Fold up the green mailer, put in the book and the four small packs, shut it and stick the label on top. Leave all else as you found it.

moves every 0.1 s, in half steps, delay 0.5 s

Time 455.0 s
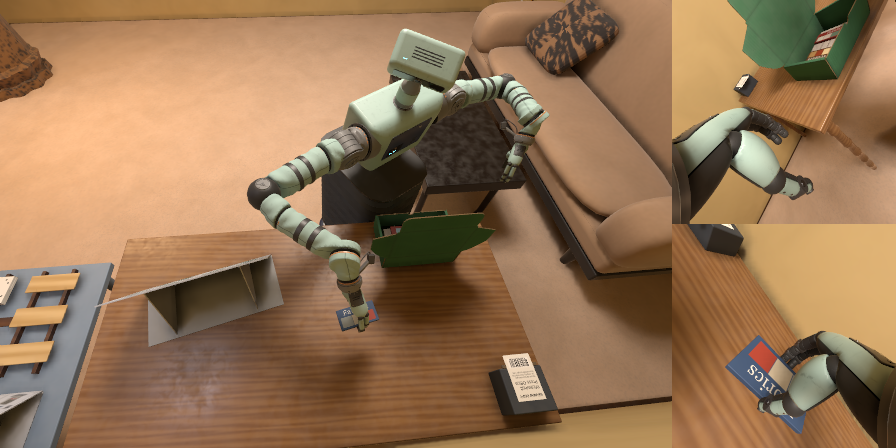C557 R524714318500600500537500407051t512509605i517573605m503573605e456671386 L664711447499600500532500595058t513496604i518425606m504425605e678684539

R491516548500466500500
R489516549502466499500
R491514546502468499500
R494508529500480500500
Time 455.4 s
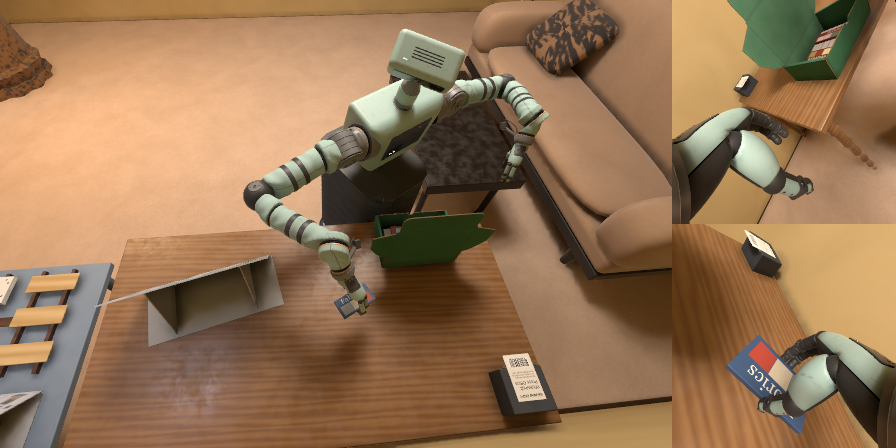C557 R522716330500600500560500420051t512509605i517573605m503573605e450682394 L664711446499600500532500595058t513496604i518425606m504425605e678684539

hold
hold
hold
hold
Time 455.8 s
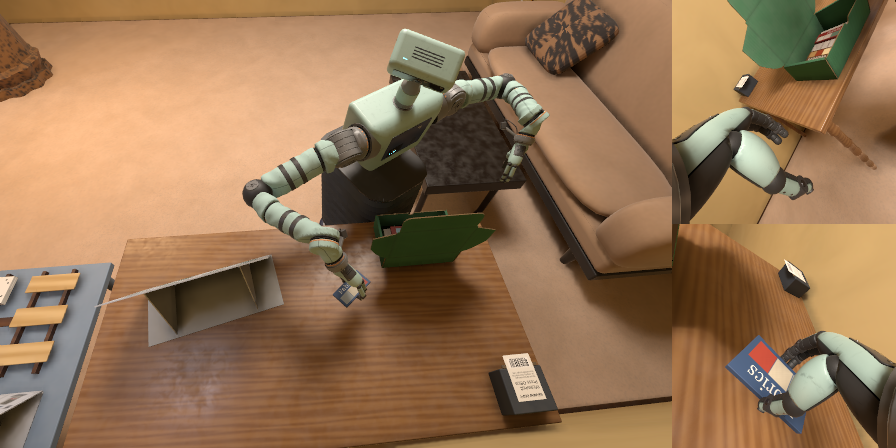C557 R520720341500600500579500439051t512509605i517573605m503573605e447689401 L664711446499600500532500595058t513496604i518425606m504425605e678684539

B500500499
B498502493
B495507480
B493512466
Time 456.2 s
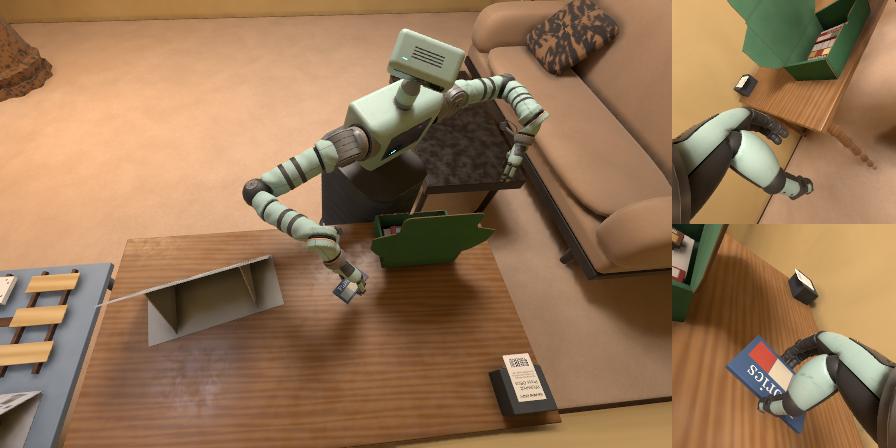C557 R520720341500600500580500440051t512509605i517573605m503573605e447689402 L664711446499600500532500595058t513496604i518425606m504425605e678684539

B490516454
B487519444
B486522436
B485524431
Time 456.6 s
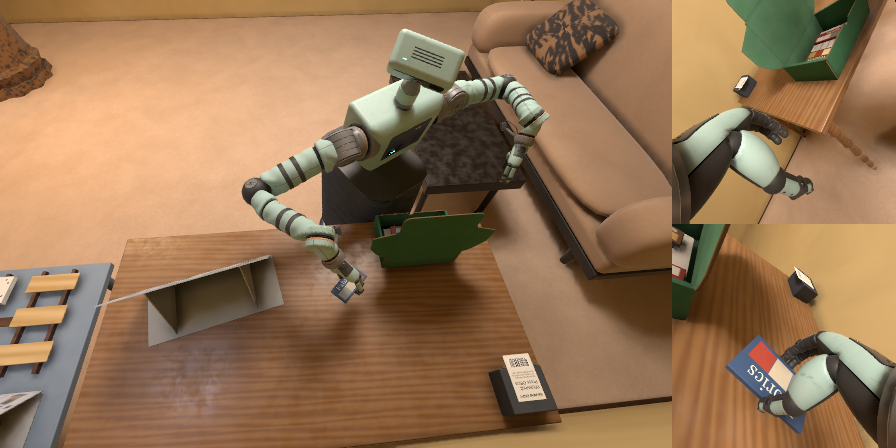C557 R516720343500600501578500438051t512509605i517573605m503573605e445689407 L663711444500600500535500594058t513496604i518425606m504425605e680684537

B485524429
B485524430
B486523434
R501502502 B487521441
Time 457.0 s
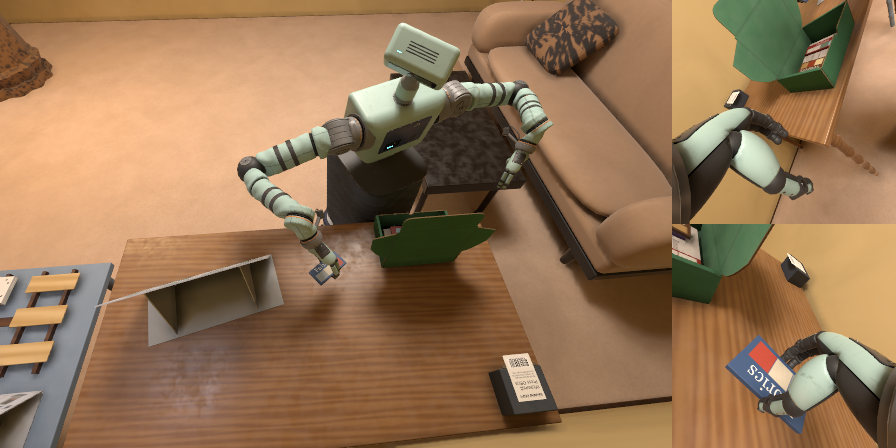C557 R496720360500600500567500425051t512509605i517573605m503573605e437689435 L659711435500600500550500587058t513496604i518425606m504425605e690684523

B489517450
B491512462
B494508475
B498504489
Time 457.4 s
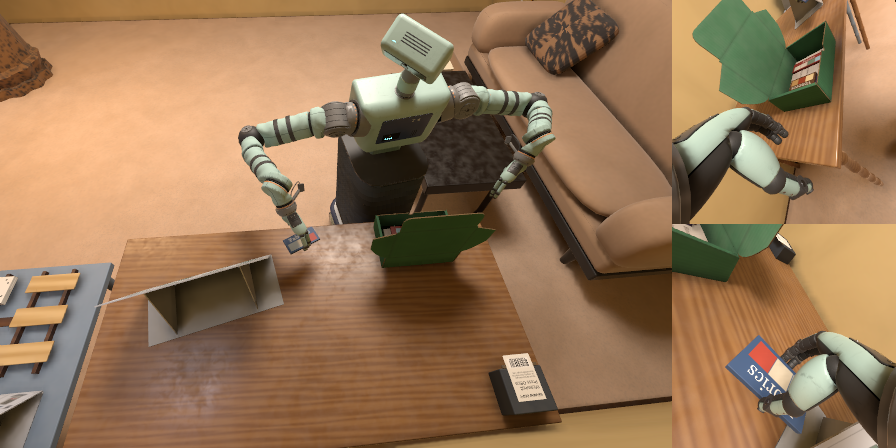C557 R474720389500600500547500412051t512509605i517573605m503573605e434689471 L650711424500600500569500572058t513496604i518425606m504425605e700684504

hold
hold
hold
hold
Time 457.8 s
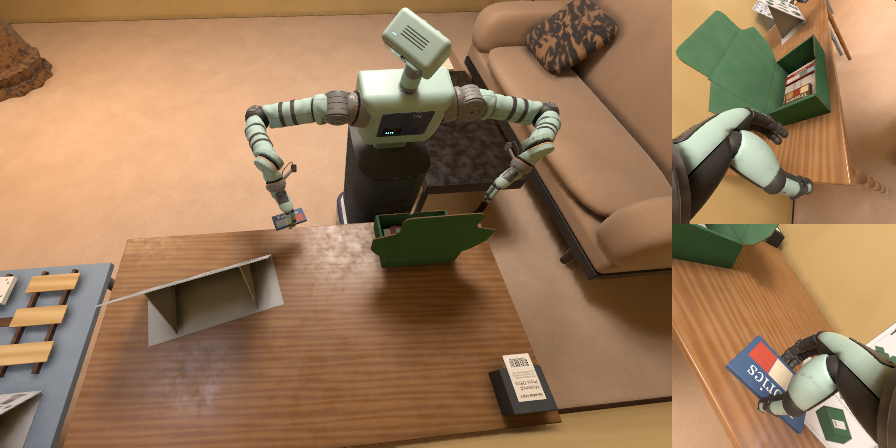C557 R467720403500600500538500408051t512509605i517573605m503573605e435689492 L645711420499600500576500565058t513496604i518425606m504425605e704684492

Rt503543484i500469493
R500490503e496474499 L500490503e503464503
R500474503e493444502 L500474503e503424508
R500458503497500500500e493424504 L500460506497500500500e500404511
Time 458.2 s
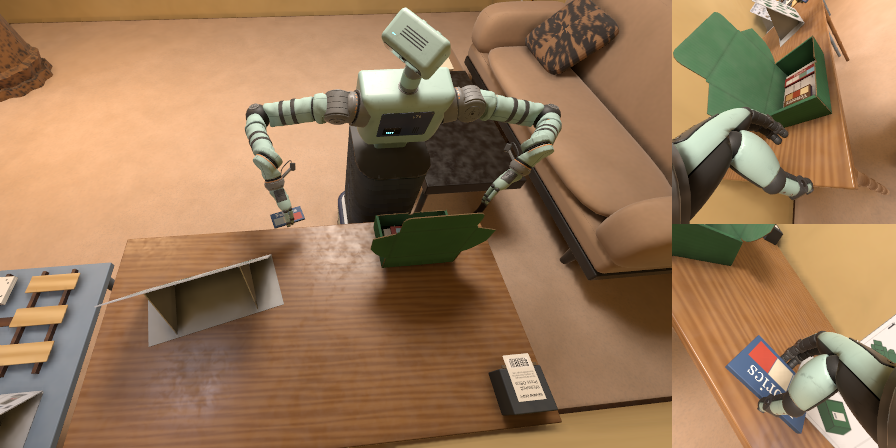C557 R467720403500600500538500407051t512509605i517573605m503573605e435689493 L645711419500600500576500565058t513496604i518425606m504425605e704684491

R500450506e493416502 L500450506e499400510
R502450504e494422497 L502450504e497410503
R500458500e496432496 L501458501e497430500
R501466499e497440497 L501466499e497446500
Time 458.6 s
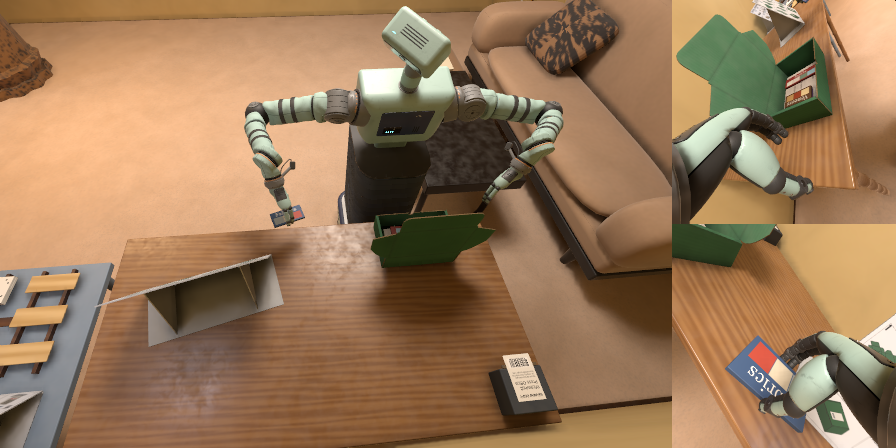C557 R467717403500600500538500407051t510509604i518573605m503574605e435684493 L645708419500600500576500565058t513496604i518425606m504425605e704677493

R501470499e498446496 L500472500e497456497
R500472500500500500500t507543485m500485497e498444496 L501472501500500500500e497458497
R500482503e500450494 L501480501e500464497
Re500466494 L501496501501500501500e496480496
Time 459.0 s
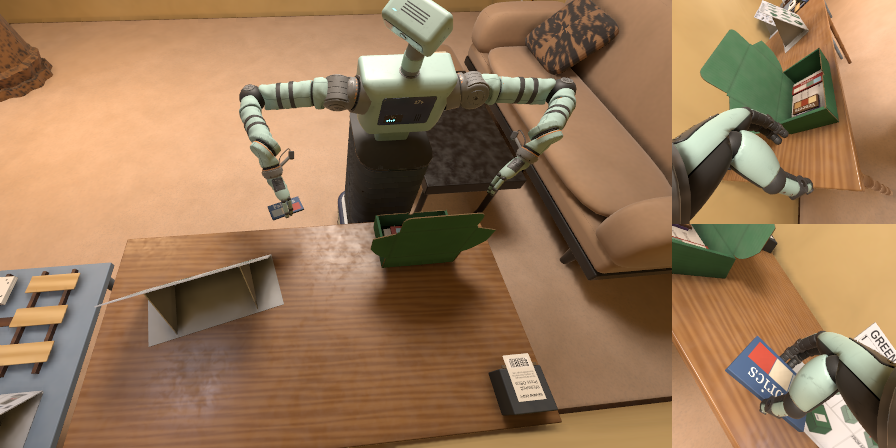C557 R467705403500600499538499407051t510509604i518572605m503574605e434668494 L645696420500600499576501565058t513496604i518425606m504425605e704658494

R500502500501500499500
R500502500
hold
R501498501499500501500
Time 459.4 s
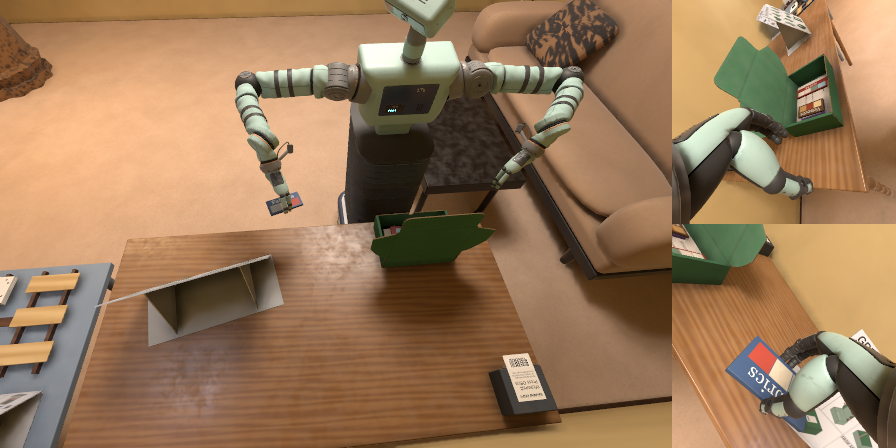C557 R467699403500600499538499407051t511509604i518572605m503573605e433656493 L645690419500600499576501565058t513496604i518425606m504425605e703649494

E503501
E519507
E548517
E582529
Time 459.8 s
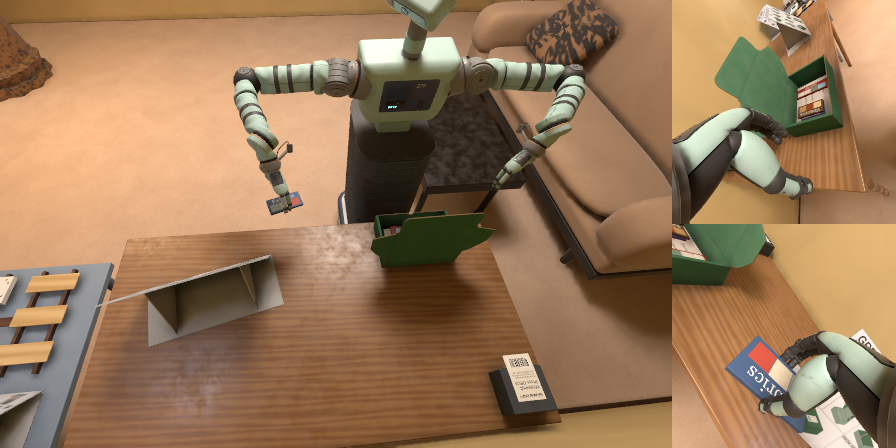C557 R467700403501600500538500407051t511509604i518572605m503573605e433655493 L645691419499600500576501565058t513496604i518425606m504425605e703649494

E611539
Rt507544484 E628545
E630546
E618541
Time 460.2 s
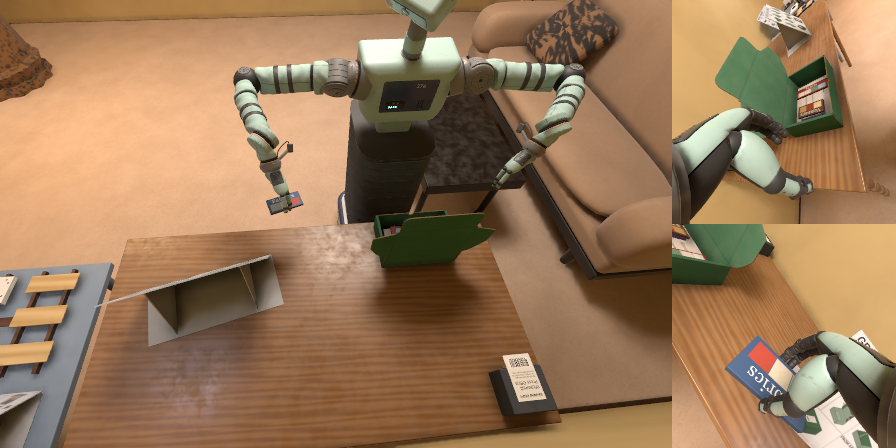C557 R467699403500600500538500407051t511509604i518572605m503573605e433655493 L645691419499600500576501565058t513496604i518425606m504425605e703649494

E592532
E557520
hold
hold
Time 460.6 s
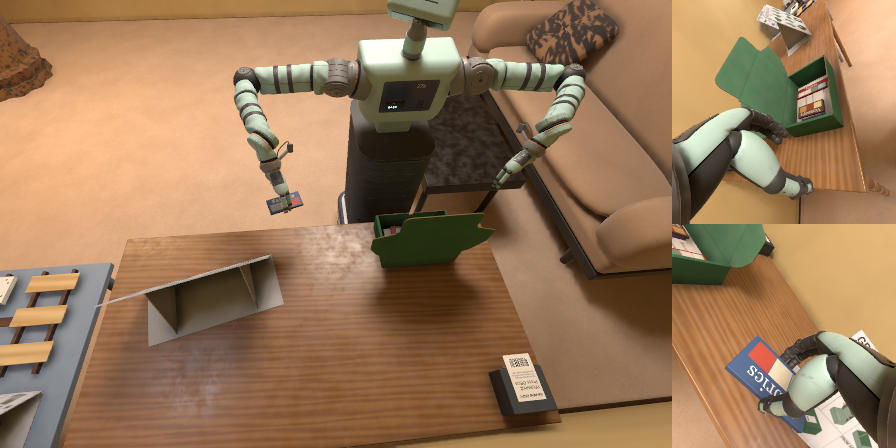C557 R467699403500600500538500407051t513509604i518573605m503573605e433655493 L645691419499600500576501565058t513496604i518425606m504425605e703649494

Rt503544485
hold
hold
L500502502
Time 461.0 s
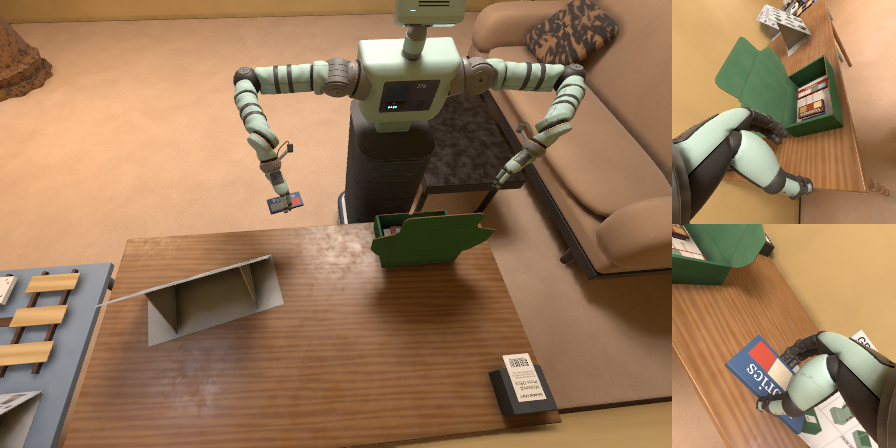C557 R467699403500600500538500407051t514509604i518573605m503573605e433655493 L645691419499600500576501565058t513496604i518425606m504425605e703649494

hold
Re502534500
Re509578495
Re515590491
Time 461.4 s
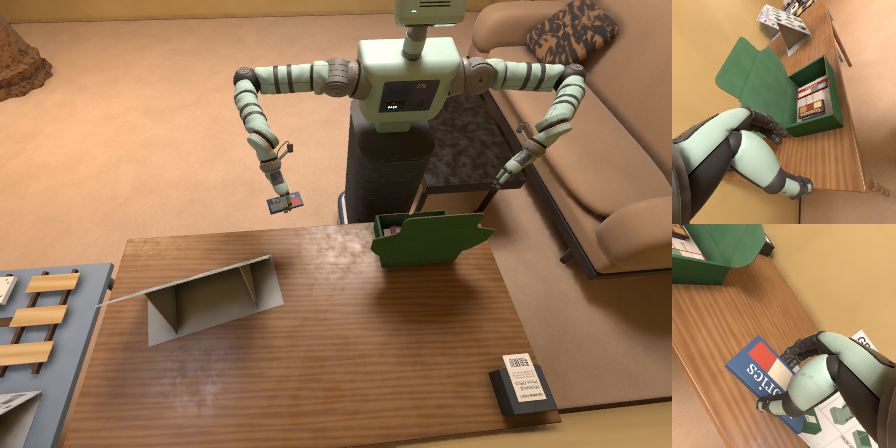C557 R467699403500600500538500407051t514509605i518573605m503573605e433655493 L645691419499600500576501565058t513496604i518425606m504425605e703649494

R500502502e521590486
Re528588479
Re530578475
Re520544482
hold
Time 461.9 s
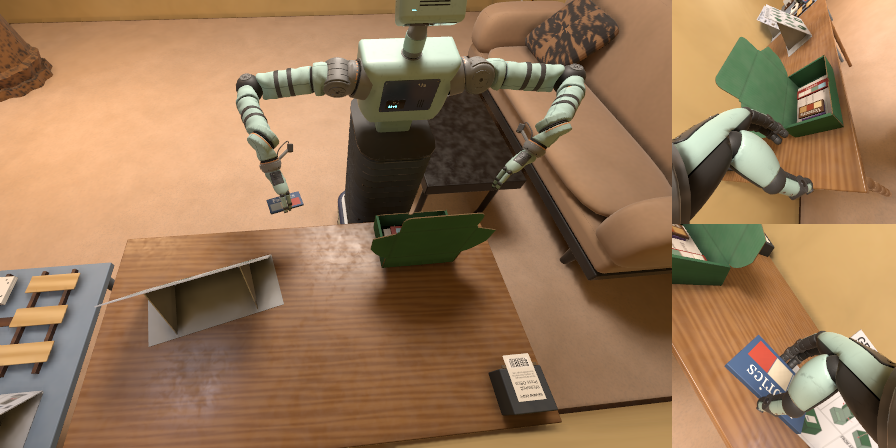C557 R467699403500600500538500407051t514509604i518573605m503573605e435669493 L645691419499600500576501565058t513496604i518425606m504425605e703649494

hold
Rt503544485
hold
R516504499500494500500
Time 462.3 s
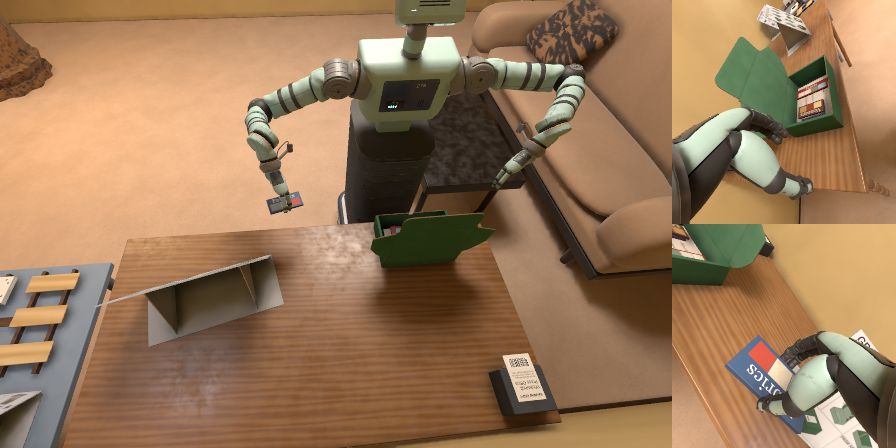C557 R467700403501600500538500407051t514509604i518573605m503573605e441686489 L645691419499600500576501565058t513496604i518425606m504425605e703649494

R555510495500480500500
R587512490500468500500e508504457
R597514489500464500500e513508447
R599514491500464498500e515508443
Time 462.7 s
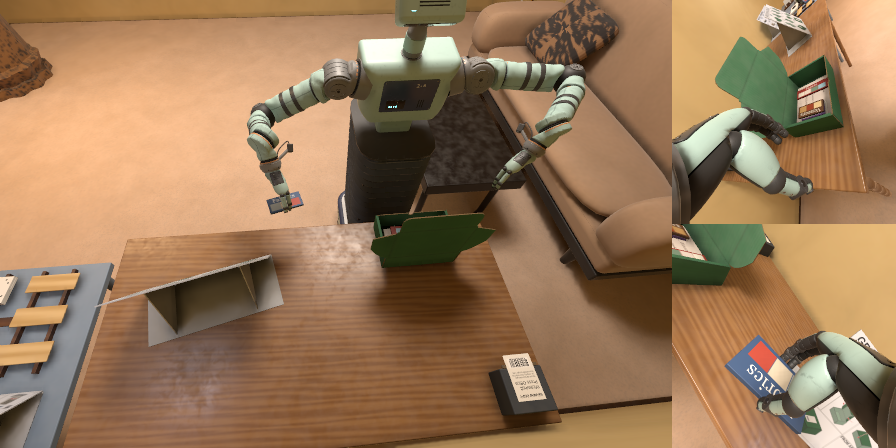C557 R467699403500600500538500407051t513509604i518573605m503573605e441686489 L645691419499600500576501565058t513496604i518425606m504425605e703649494

R597514491500464498500e520510440
R597514491500462498500e526512434
R599514491498462498500e532514433
R599514491498464498500e541516431
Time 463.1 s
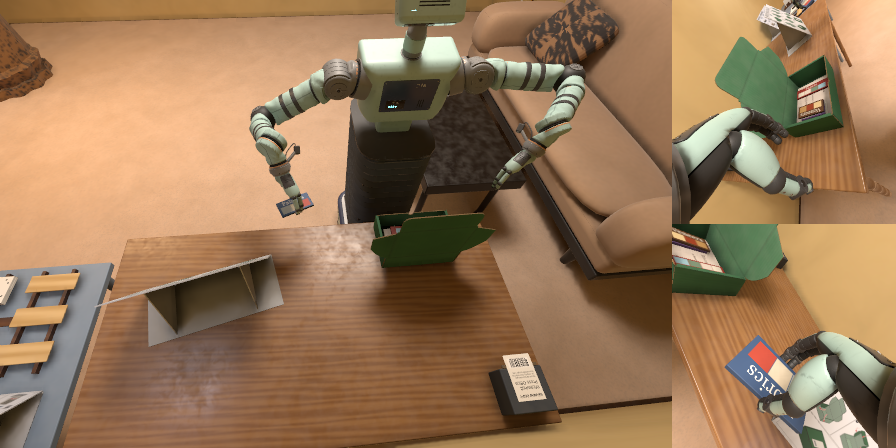C557 R480701401500600500553500415051t513509604i518573605m503573605e443687481 L645691419499600500576501565058t513496604i518425606m504425605e703649494

R599514491500464498500e547514430
R597514491500462498500e553514431
R597514491498462500500e559514431
R597514489498464500500e564512434
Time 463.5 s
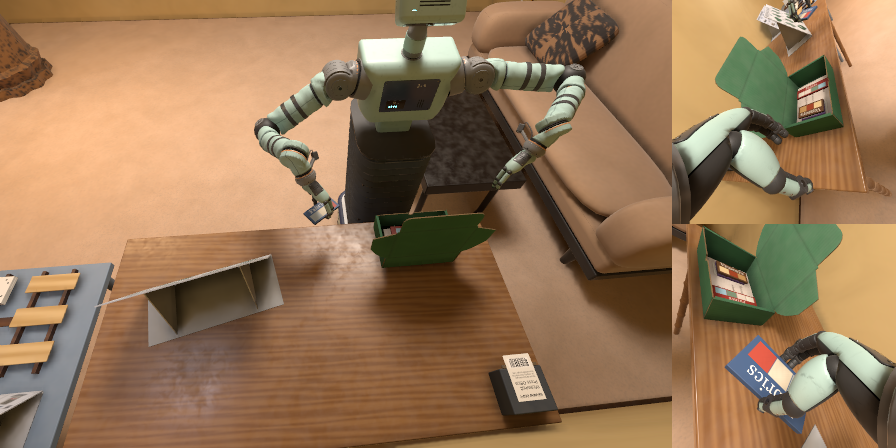C557 R502705399500600501575501434051t513509604i518573605m503573605e449690467 L645691419499600500576501565058t513496604i518425606m504425605e703649494

R597514489500464498500e570508436
R599514491500464498500e574506439
R599516491498464498500e580504443
R597518491498464498500e583502450
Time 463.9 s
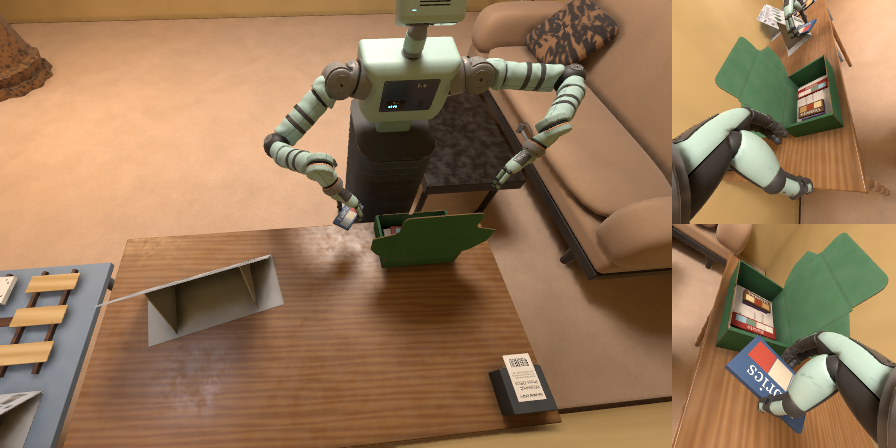C557 R524708396500600501590501457051t513509604i518573605m503573605e461694453 L645691419499600500576501565058t513496604i518425606m504425605e703649494

R593526491498464498500e586500458
R579546489500470500500e581508473
R551572491500480500500
R525588494498490498500
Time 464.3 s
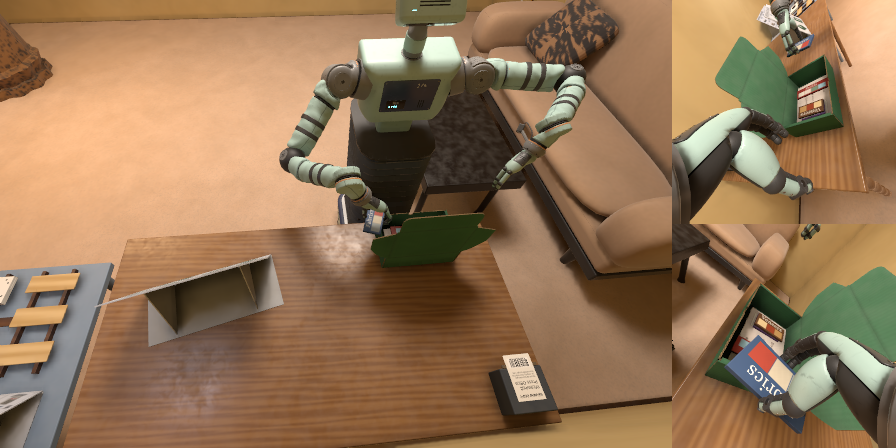C557 R546711393500600501599501484051t513509604i518573605m503573605e477696440 L645691419499600500576501565058t513496604i518425606m504425605e703649494

R508588497
R500576498
R498558500
R498540502
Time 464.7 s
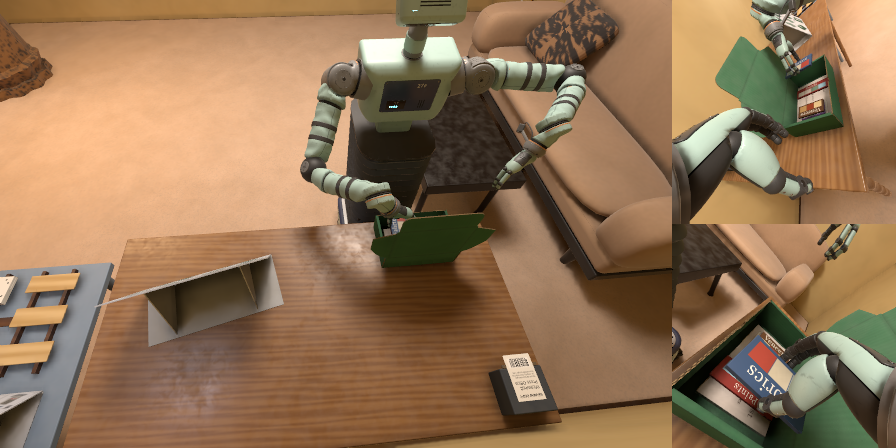C557 R566722390499600501600501510051t513509604i518573605m503573605e494699434 L645691419499600500576501565058t513496604i518425606m504425605e703648494

R500520502
hold
hold
Rt502538488i499474495m501488498
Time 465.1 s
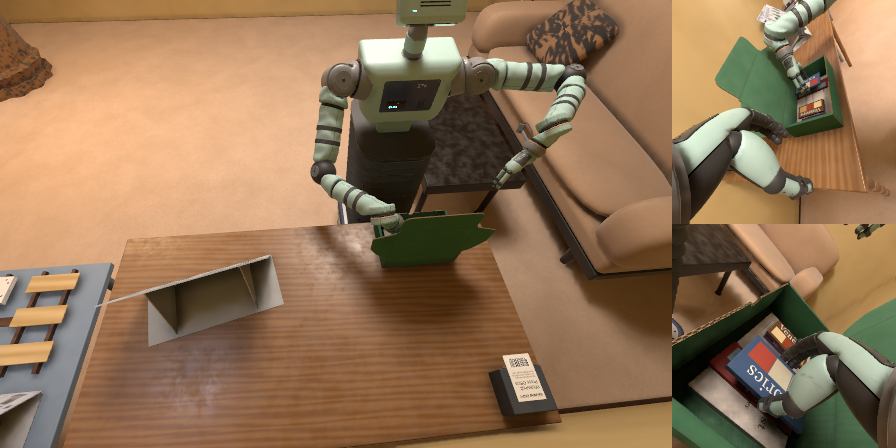C557 R567738389500600501599500511051t513509604i518573605m503573605e498705439 L645691419499600500576501565058t513496604i518425606m504425605e703648494

Rt500517498i500489500m500495500
Rt500499500i500501500m500501500
hold
Rt500499500i500502500m500502500
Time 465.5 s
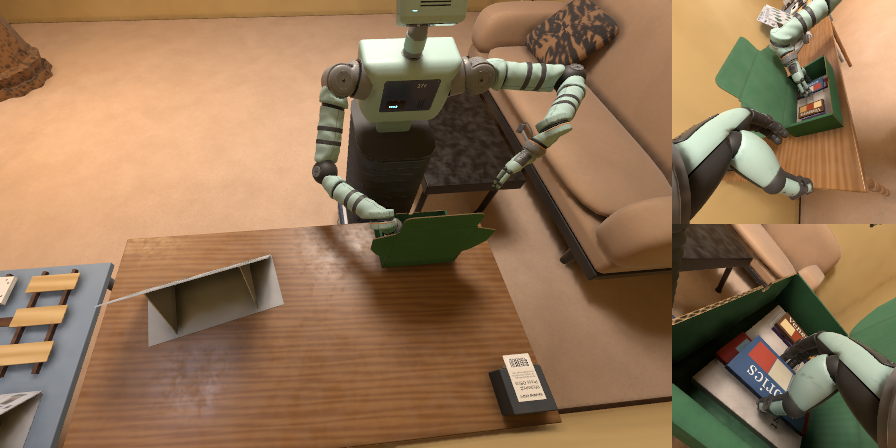C557 R567740390500600500599500511052t512508604i518573605m503573605e498706440 L645691419499600500576501565058t513496604i518425606m504425605e703648494

Rt500499500i500502500m500502500
Rt500496499i500504500m500504500
Rt501490499i500509500m500508500
Rt501493500i500507500m500506500
Rt500497501i500502500m500502500
Ri500497500m500498500
Rt500502500i500496500m500496500
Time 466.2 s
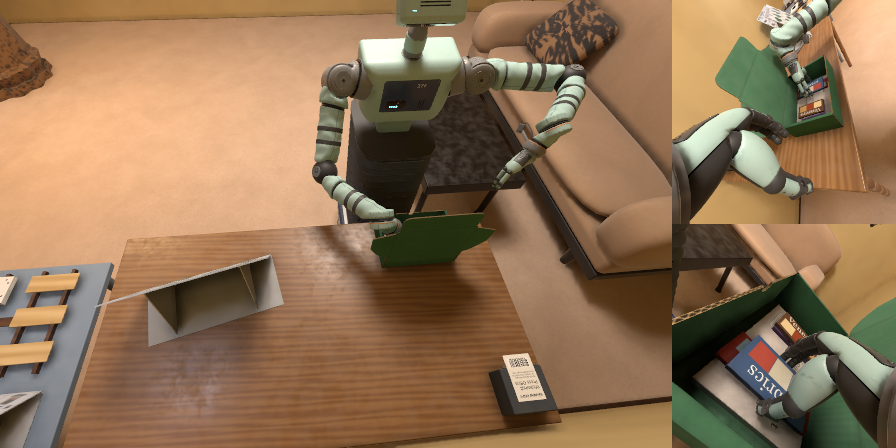C557 R567740390500600500599500511058t512506604i518576605m503576605e498706440 L645691419499600500576501565058t513496604i518425606m504425605e703649494

Ri500496500
Rt500501500
R498500502
R498472502
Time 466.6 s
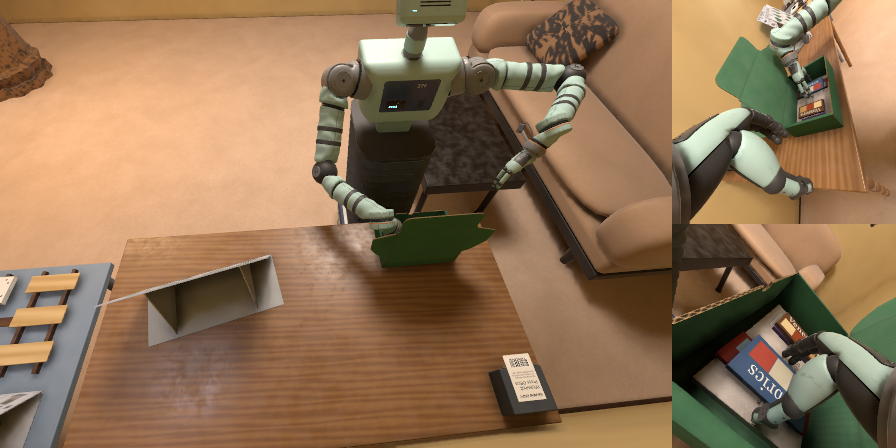C557 R567740390500600500599500511071t513498604i518582606m503582605e498706440 L645691419499600500576501565058t513496604i518425606m504425605e703648494

R498438502
R496424502e490470475
R488422501e486468475
R467436505
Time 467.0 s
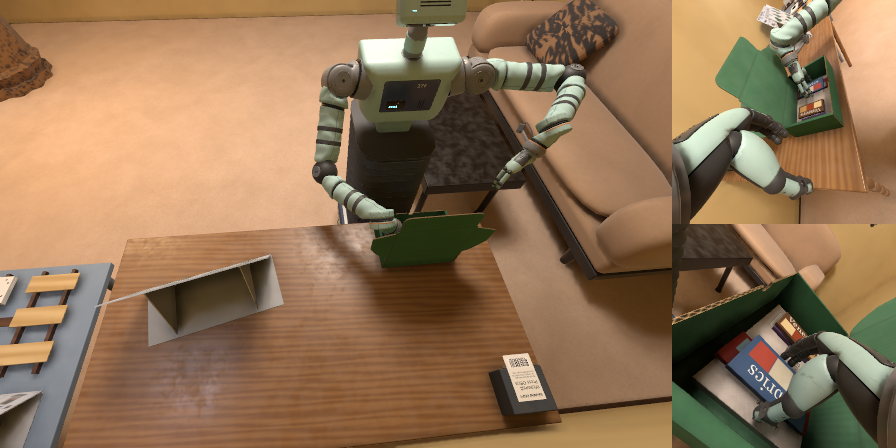C557 R567739390500600501599500511065t513500605i518578606m503578605e498706440 L645691419499600500576501565058t513496604i518425606m504425605e703648494

R441456509
R427468509 L496500504500500498500
R423476509
R445486505
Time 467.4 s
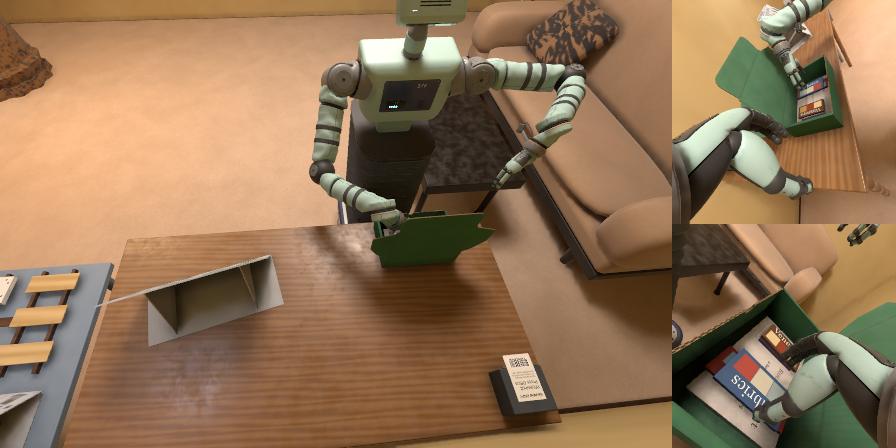C557 R566724390500600500599500511065t513500605i518578606m503578605e495700435 L645691419499600500576501565058t513496604i518425606m504425605e703648494

R480496502
hold
R500502502
hold
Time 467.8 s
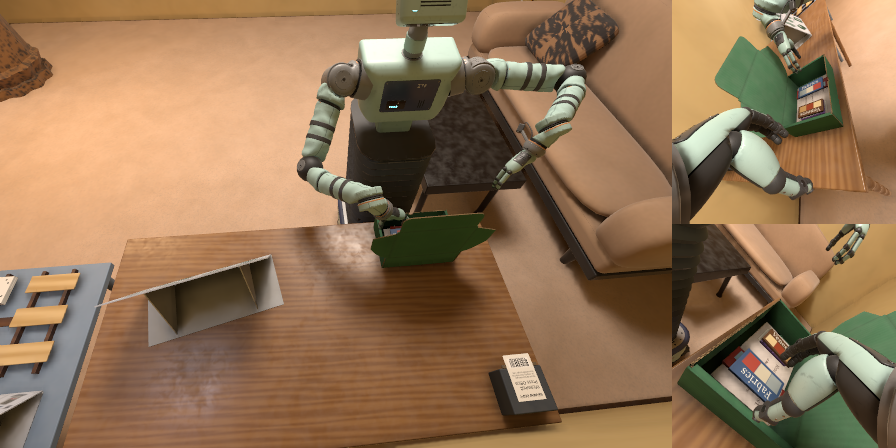C557 R552715391500600500599500511065t513500605i518578606m503578605e482696437 L645691419500600500576500565058t513496604i518425606m504425605e703648494

Le500530496
Le497568490
Le491588485
Le486592483
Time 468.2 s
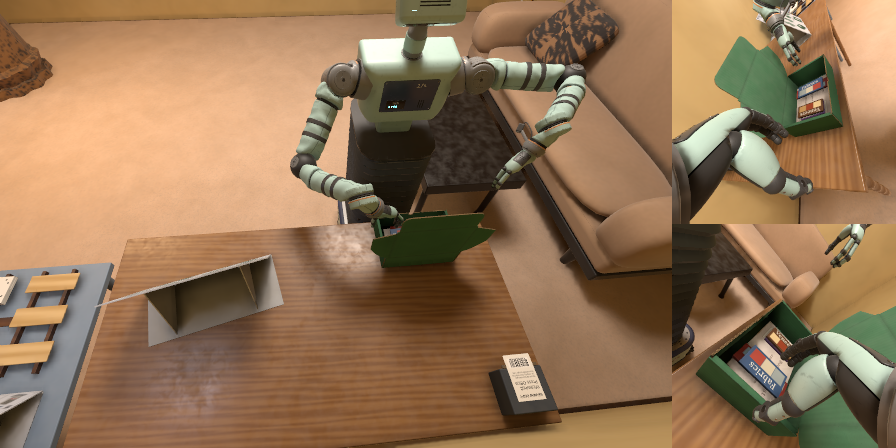C557 R549715391500600500599500511065t513500605i518578606m503578605e480695437 L645691419500600500576500565058t513496604i518425606m504425605e703648494

Le476592476
Le468590473
Le463584468
Le469560471
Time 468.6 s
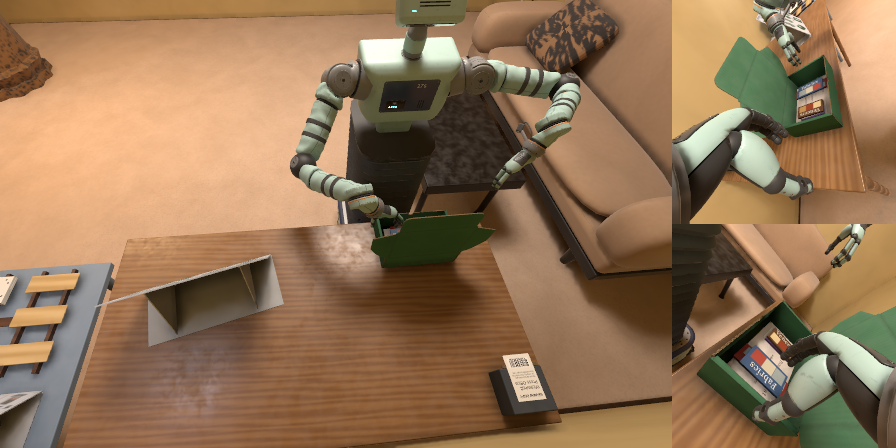C557 R549715391500600500599500511065t513500605i518578606m503578605e480695437 L645691419499600500576500565058t513496604i518425606m504425605e703661493

hold
hold
hold
R492496497498490500500i500501500 L489506491498516498500t500502500i500498500m500498500
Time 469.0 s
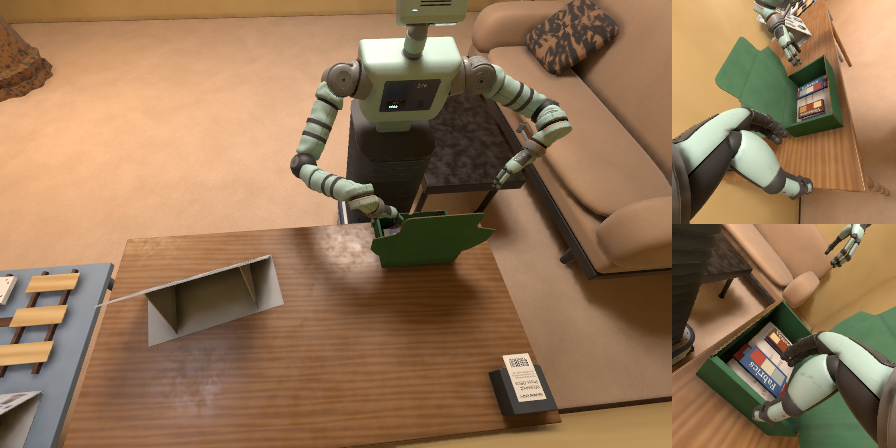C557 R549715391500600500599500511065t513500605i518578606m503578605e480695437 L645691419499600500576501565058t513496604i518425606m504425605e696682489

R485488493496482500500 L480512478498530498500t500504500i500496500m500496500
R483486490496480502500 L477512472496534498500
R483486492496478502500 L476512474496536498500e478506452
R482486494496478502500 L478512476496536498500e476506452
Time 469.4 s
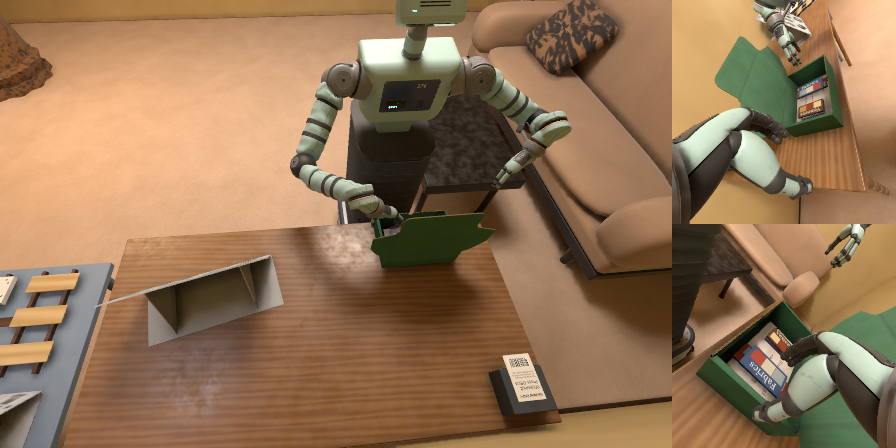C557 R549715391500600500599500511065t513500605i518578606m503578605e480695437 L645691419500600500576500565058t513496604i518425606m504425605e694686487

R482486494496480502500 L478512478496534498500e478502452
R485486493496480500500 L478512478496534498500e478498452
R485484493496478500500 L478512476496534498500e476496454
R483484492496478502500 L478512476496536498500e474494453
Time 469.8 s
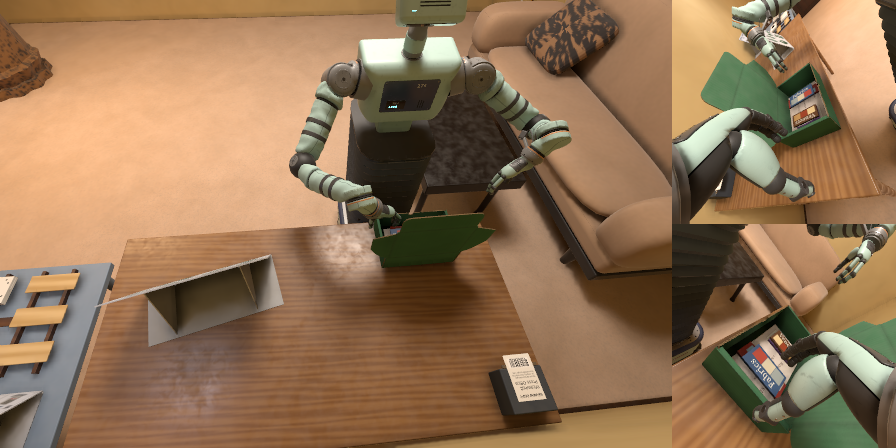C557 R545711389500600497596501528066t513500605i518579606m503578605e480691434 L640694413501600498592500540065t513500604i518422606m504422605e690687478

R483486492496480502500 L478512476496536498500
R485486491496480502500 L478512476496534498500
R485486489496480502500 L478512476496534498500
R488486483496482500500 L478512476496534498500
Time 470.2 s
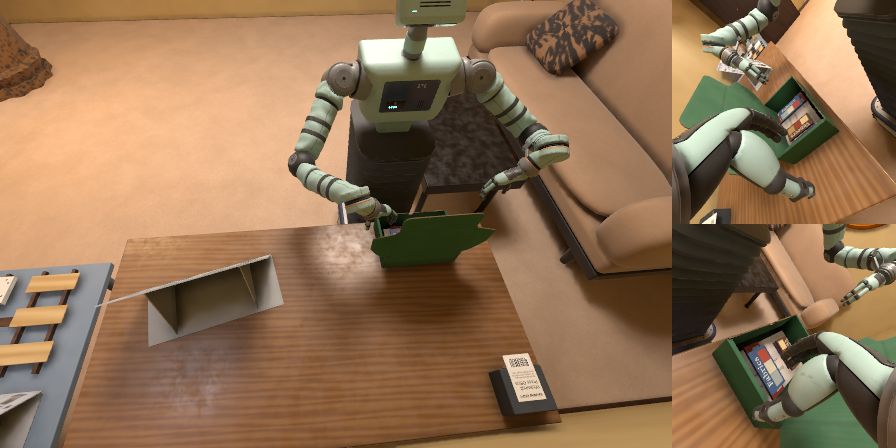C557 R542708387500600494591502542066t513500605i518579606m503578605e480687431 L636696407502600496598499518065t513500604i518422606m504422605e685688468

R490486477496484500500 L478512476496534498500
R495488471496486502500 L478512474496534496500
R497488470498490502500 L479512470496534496500
R501492470498494500500 L482508458496530498500
